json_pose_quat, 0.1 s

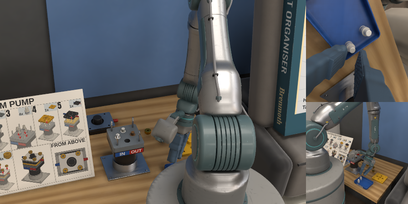R 391 -27 68, -24 25 -94, -65 67 35, 18. Base. Camera -619 366 1086, 77 -24 -59, -26 -96 5
{"arm": {"position": [0.391, -0.027, 0.068], "rotation": [0.065, 0.370, -0.912, -0.164], "gripper": 0.018}, "base": [0.000, 0.000, 0.000]}

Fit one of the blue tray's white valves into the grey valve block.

{"arm": {"position": [0.390, -0.027, 0.065]}}
